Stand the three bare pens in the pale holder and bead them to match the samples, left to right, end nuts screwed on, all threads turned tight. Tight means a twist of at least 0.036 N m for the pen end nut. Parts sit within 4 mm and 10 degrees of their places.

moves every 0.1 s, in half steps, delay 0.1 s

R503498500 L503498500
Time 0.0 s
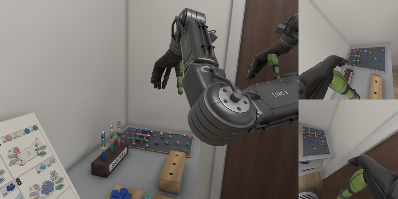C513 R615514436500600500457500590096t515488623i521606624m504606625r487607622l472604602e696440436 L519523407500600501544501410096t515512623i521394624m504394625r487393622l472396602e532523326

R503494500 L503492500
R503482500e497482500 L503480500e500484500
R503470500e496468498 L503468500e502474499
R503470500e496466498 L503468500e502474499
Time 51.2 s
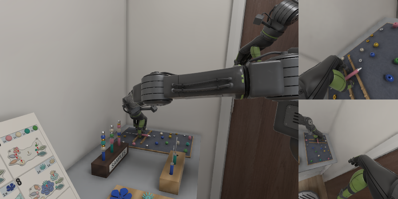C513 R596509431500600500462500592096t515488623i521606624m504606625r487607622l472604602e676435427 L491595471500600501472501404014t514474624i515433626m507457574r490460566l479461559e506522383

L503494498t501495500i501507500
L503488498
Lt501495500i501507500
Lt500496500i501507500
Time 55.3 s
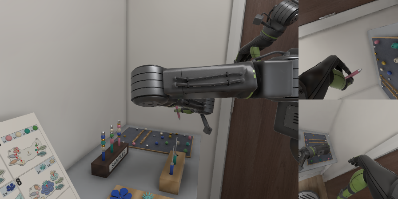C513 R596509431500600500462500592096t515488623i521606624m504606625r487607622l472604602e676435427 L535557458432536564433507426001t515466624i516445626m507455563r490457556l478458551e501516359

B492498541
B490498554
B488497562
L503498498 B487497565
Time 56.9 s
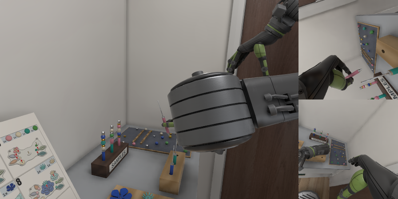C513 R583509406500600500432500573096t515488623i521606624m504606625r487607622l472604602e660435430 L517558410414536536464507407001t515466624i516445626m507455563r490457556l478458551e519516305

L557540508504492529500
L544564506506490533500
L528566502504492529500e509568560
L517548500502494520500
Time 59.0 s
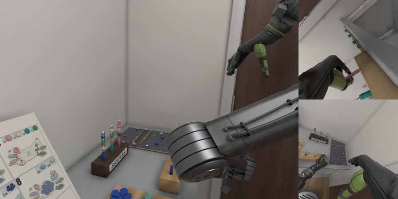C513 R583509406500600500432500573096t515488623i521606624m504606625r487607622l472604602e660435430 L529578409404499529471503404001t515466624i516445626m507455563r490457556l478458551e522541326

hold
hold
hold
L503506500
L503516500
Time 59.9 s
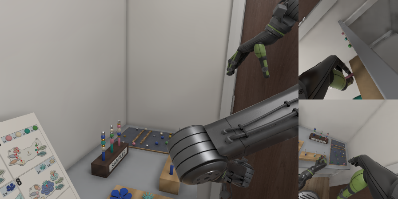C513 R583509406500600500432500573096t515488623i521606624m504606625r487607622l472604602e660435430 L529584409404499529471503404001t515466624i516445626m507455563r490457556l478458551e523544328

hold
hold
hold
Lt501496499i501504499
Lt499500500i500501500
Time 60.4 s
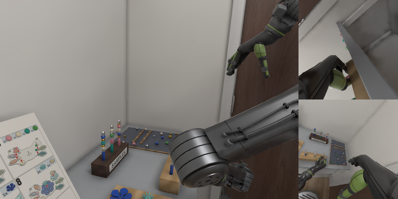C513 R583509406500600500432500573096t515488623i521606624m504606625r487607622l472604602e660435430 L529587409404499529471503404001t515466624i516445626m507455563r490457556l478458551e524545328

Lt500502500i500498500
Lt500504500i499496500
Lt500509500i499488499m500500502r500501502l500501501
Lm500501505r500502506l501502505
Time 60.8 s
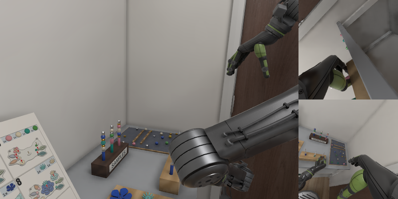C513 R583509406500600500432500573096t515488623i521606624m504606625r487607622l472604602e660435430 L529587409404499529471503404006t515469624i516442626m507455563r490457556l478458551e524545328

Lt500502500i499493499m500501504r500501504l500501504
Li500498500m500501507r500503504l501502504
Lr500501505l500501504
Lm499500505
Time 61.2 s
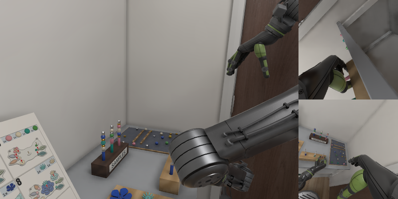C513 R583509406500600500432500573096t515488623i521606624m504606625r487607622l472604602e660435430 L529587409404499529471503404014t515474624i515433625m507457570r490460561l479461555e524545328

L506498498l500499503
L512498496m500500502r500500502l501500502
L525494494r500500501
L537484490
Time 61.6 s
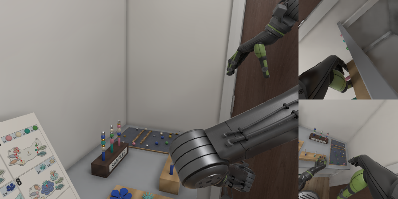C513 R583509406500600500432500573096t515488623i521606624m504606625r487607622l472604602e660435430 L531587409404499529471503404013t515473624i515433625m506457573r490460565l479461559e524546328

L539466489500500497500
L532444489499500496500e493486497
L521436492498500494500e486474495
L512440496497500492500e487474492
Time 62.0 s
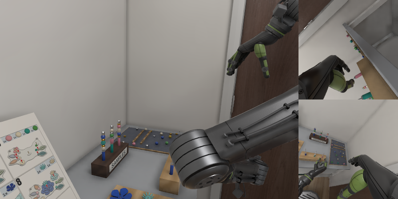C513 R583509406500600500432500573096t515488623i521606624m504606625r487607622l472604602e660435430 L538580407404501529471503404013t515473624i515433625m507457574r490460566l479461560e524546328

L507456500498500494500e490480497
Le494490499
L503494500
hold
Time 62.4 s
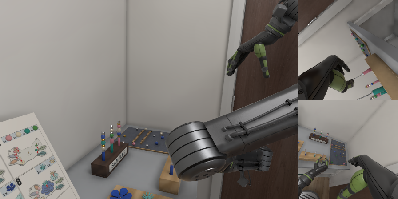C513 R583509406500600500432500573096t515488623i521606624m504606625r487607622l472604602e659435430 L539571406405506529471503404013t515473624i515433625m507457574r490460566l479461560e522541327

hold
L506498518500510500500
L509498536500520500500
L508498541500522500500
L506498543500520500500
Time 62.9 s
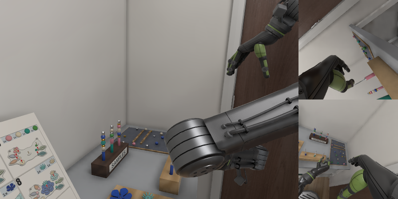C513 R583509406500600500432500573096t515488623i521606624m504606625r487607622l472604602e660435430 L540571412408506538462503407013t515473624i515433625m507457574r490460566l479461560e521540327

L497498557498510494500
L484498571495496489500e497492554
L479496577493486483500e500492569
L480498574491480477500e505496568
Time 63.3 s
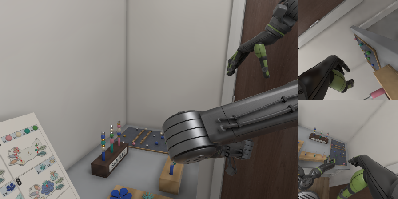C513 R583509406500600500432500573096t515488623i521606624m504606625r487607622l472604602e660435430 L537572425409512540460503408013t515473624i515433625m507457574r490460566l479461560e521537334

L482498565488478474500e509496563
L484498556490478473500e509494557
L486498549493478473500
L488502545494478472500
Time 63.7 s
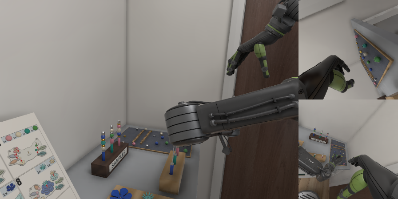C513 R583509407500600500432500573096t515488623i521606624m504606625r487607622l472604602e660435430 L533573439408533523476503403013t515473624i515433625m507457574r490460566l479461560e522536348

L487502544494480472500
L487502544494480472500
L488502541497478472500
L490502537500478473500
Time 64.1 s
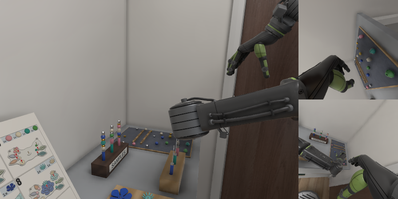C513 R583509406500600500432500573096t515488623i521606624m504606625r487607622l472604602e660435430 L530574447414550509491502400013t515473624i515433625m507457574r490460566l479461560e526537358

L489504535500478473500e516498535
L487504534502478472500e515496534
L489504533503478470500
L491506531504478472500
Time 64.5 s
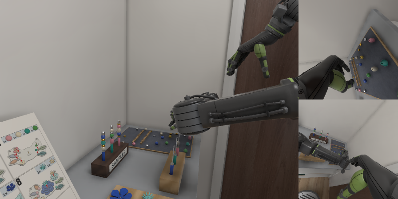C513 R583509407500600500432500573096t515488623i521606624m504606625r487607622l472604602e660435430 L527577455429570493511502401013t515473624i515433625m507457574r490460566l479461560e530536366

L489506530506478474500
L488506528506478474500
L487506527507478473500
L487506527508480474500
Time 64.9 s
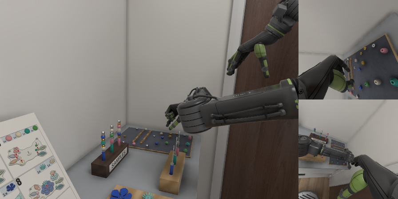C513 R583509407500600500432500573096t515488623i521606624m504606625r487607622l472604602e660435430 L526579461444582486526501404013t515473624i515433625m507457574r490460566l479461560e534537372

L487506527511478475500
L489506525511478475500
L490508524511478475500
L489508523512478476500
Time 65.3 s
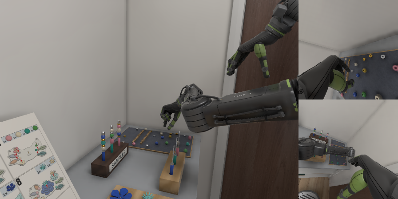C513 R583509407500600500432500573096t515488623i521606624m504606625r487607622l472604602e660435430 L523581468468593484544500410013t515473624i515433625m507457574r490460566l479461560e538538377

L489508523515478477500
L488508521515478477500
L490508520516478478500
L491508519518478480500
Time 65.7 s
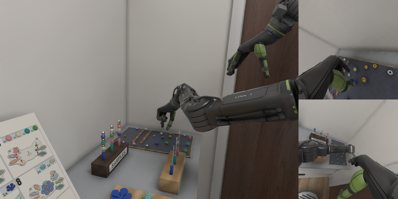C513 R583509407500600500432500573096t515488623i521606624m504606625r487607622l472604602e660435430 L521584473485598489557500418013t515473624i515433625m507457574r490460566l479461560e541539381

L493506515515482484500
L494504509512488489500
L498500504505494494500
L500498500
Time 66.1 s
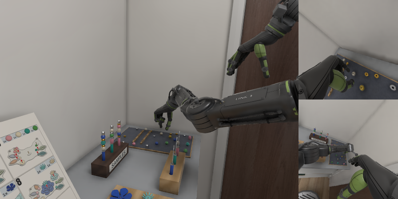C513 R583509407500600500432500573096t515488623i521606624m504606625r487607622l472604602e660435430 L520586477500600500568500427013t515473624i515433625m507457574r490460566l479461560e543540382

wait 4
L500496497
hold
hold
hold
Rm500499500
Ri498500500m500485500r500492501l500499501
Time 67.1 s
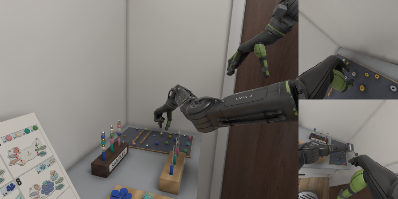C513 R583509407500600500432500573096t515488623i521606624m504606625r487607622l472604602e660435430 L520586477500600500568500427013t515473624i515433625m507457574r490460566l479461560e543540382

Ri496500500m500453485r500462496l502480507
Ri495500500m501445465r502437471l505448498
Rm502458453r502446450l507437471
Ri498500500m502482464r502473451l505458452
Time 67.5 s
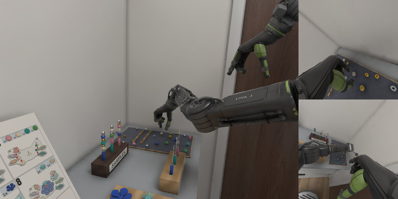C513 R583509407500600500432500573077t515488623i517605624m505554601r488553607l475566607e660435430 L520586477500600500568500427013t515473624i515433625m507457574r490460566l479461560e543540382

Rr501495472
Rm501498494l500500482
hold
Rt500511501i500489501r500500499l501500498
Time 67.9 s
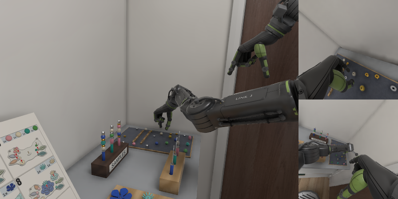C513 R583509407500600500432500573072t515488623i516605624m506544575r490540567l478539562e660435430 L520586477500600500568500427013t515473624i515433625m507457574r490460566l479461560e543540382

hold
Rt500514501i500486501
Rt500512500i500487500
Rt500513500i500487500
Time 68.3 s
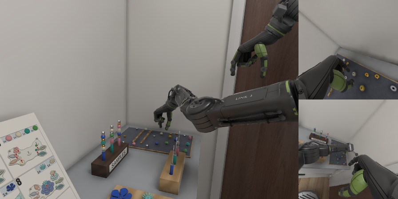C513 R583509407500600500432500573051t515501624i516591625m507543574r490540566l479539560e660435430 L520586477500600500568500427013t515473624i515433625m507457574r490460566l479461560e543540382

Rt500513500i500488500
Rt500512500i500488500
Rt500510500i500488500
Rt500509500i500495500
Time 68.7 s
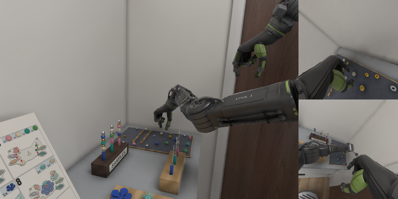C513 R583509407500600500432500573028t515516624i516575625m507543574r490540566l479539560e660435430 L520586477500600500568500427013t515473624i515433625m507457574r490460566l479461560e543540382

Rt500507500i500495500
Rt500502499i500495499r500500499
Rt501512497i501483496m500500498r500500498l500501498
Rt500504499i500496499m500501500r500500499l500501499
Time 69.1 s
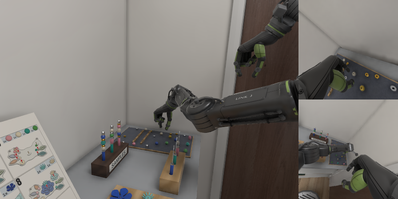C513 R583509407500600500432500573017t515524624i516567625m507543574r490540566l479539560e660435430 L520586477500600500568500427013t515473624i515433625m507457574r490460566l479461560e543540382

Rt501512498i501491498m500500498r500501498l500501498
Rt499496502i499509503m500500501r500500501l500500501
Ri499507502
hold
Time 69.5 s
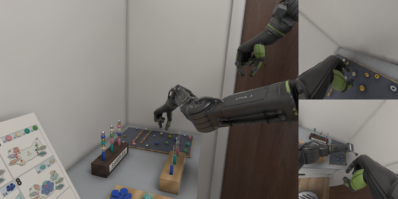C513 R583509407500600500432500573008t515530623i516563625m507543573r490540565l479539559e660435430 L520586477500600500568500427013t515473624i515433625m507457574r490460566l479461560e543540382

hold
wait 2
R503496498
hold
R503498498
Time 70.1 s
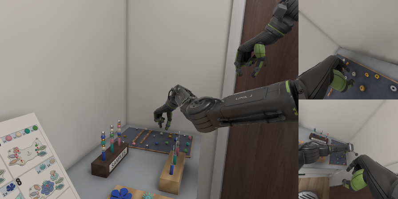C513 R583509406500600500432500573015t515526625i515568625m507543574r490540566l478539560e660435430 L520586477500600500568500427013t515473624i515433625m507457574r490460566l479461560e543540382

hold
hold
L498488477503506500500e476502473
L494478455503512500500
L490480435500516500500
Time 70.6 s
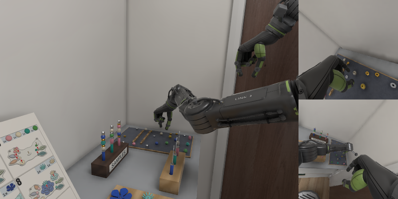C513 R584509407500600500432500573015t515526625i515568625m507543574r490540566l478539560e660435430 L519584474500600501566501425013t515473624i515433625m507457574r490460566l479461560e541540380

L491488430499518498500
L491496440499514498500
L496502456500510500500
L499500478500506500500
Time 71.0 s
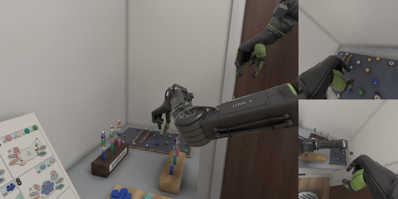C513 R583509406500600500432500573015t515526625i515568625m507543574r490540566l478539560e660435430 L517582461500600501557501418013t515473624i515433625m507457574r490460566l479461560e532543366

L503500493
hold
hold
hold
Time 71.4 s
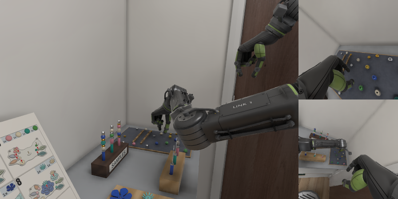C513 R583509406500600500432500573015t515526625i515568625m507543574r490540566l478539560e660435430 L517583459500600501556501417013t515473624i515433625m507457574r490460566l479461560e531544362

Re490508517
Re479516532
Re479518535
hold
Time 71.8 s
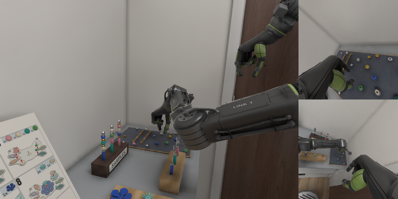C513 R584509406500600500432500573015t515526625i515568625m507543574r490540566l478539560e658437434 L517583459500600501556501417013t515473624i515433625m507457574r490460566l479461560e531544362

hold
hold
hold
hold
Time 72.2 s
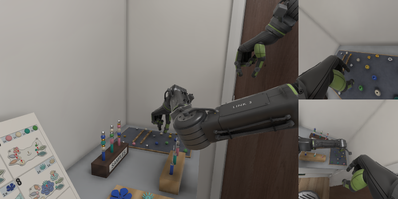C513 R583509406500600500432500573015t515526625i515568625m507543574r490540566l478539560e657438436 L517583459500600501556501417013t515473624i515433625m507457574r490460566l479461560e531544362

hold
B501504495
B502514484
B504527470
